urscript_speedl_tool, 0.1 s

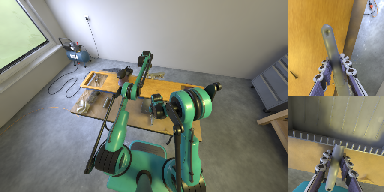R 81 821 340, -2 99 -12, 98 0 -19, 21. L 33 742 788, 5 100 7, -19 -6 98, 21. Camera 856, 0 82 57, 100 0 0

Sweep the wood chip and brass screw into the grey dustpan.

speedl(in_tool([0.000, 0.000, 0.000, 0.00, 0.00, 0.00]), a=5) # right
rq_move(255) # right
speedl(in_tool([0.004, -0.009, 0.063, 0.00, 0.00, 0.00]), a=5) # left
rq_move(254) # left
